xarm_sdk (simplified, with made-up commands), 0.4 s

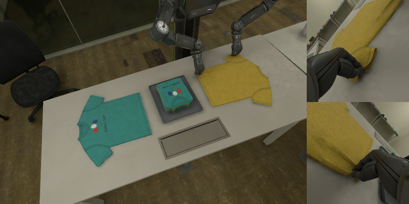R 440 -143 14, 0 0 -100, 100 -6 0, 0, tips 12 32 105, 18 41 105, 4 41 105, -11 38 102, -23 40 92. L 373 162 13, 0 0 -100, -97 26 0, 0, tips 12 -34 105, 18 -42 105, 4 -42 105, -10 -38 103, -23 -40 92. Base. Camera 1195 -648 997, -54 10 -83, 31 94 -10
right.set_servo_cartesian([440.2, -142.5, 13.6, -179.9, -0.1, 86.6])
right.set_gripper_position(0)
right.move_thumb(11.9, 31.7, 104.9)
right.move_index(18.1, 40.8, 105.1)
right.move_middle(3.7, 41.1, 105.1)
right.move_ring(-10.6, 38.1, 101.8)
right.move_little(-23.2, 40.2, 92.0)
left.set_servo_cartesian([372.9, 161.8, 13.1, -179.9, 0.2, -105.1])
left.set_gripper_position(0)
left.move_thumb(12.1, -34.2, 104.7)
left.move_index(17.6, -42.1, 105.5)
left.move_middle(3.8, -41.5, 104.8)
left.move_ring(-10.5, -37.9, 102.6)
left.move_little(-23.3, -39.5, 91.9)
base.move(0.0, 0.0, 0.0)

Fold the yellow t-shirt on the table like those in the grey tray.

right.set_servo_cartesian([442.3, -142.7, 16.1, -180.3, 0.4, 86.6])
right.set_gripper_position(4)
right.move_thumb(18.1, 69.3, 82.5)
right.move_index(14.8, 20.6, 94.0)
right.move_middle(4.3, 31.2, 99.4)
right.move_ring(-10.5, 38.6, 101.7)
right.move_little(-23.6, 40.9, 91.9)
left.set_servo_cartesian([376.7, 161.4, 24.3, -180.0, 0.1, -105.0])
left.move_thumb(18.3, -70.5, 81.6)
left.move_index(15.7, -21.3, 94.5)
left.move_middle(4.3, -32.0, 99.1)
left.move_ring(-10.5, -37.8, 102.6)
left.move_little(-23.2, -39.5, 91.9)
base.move(0.0, -0.2, 0.0)
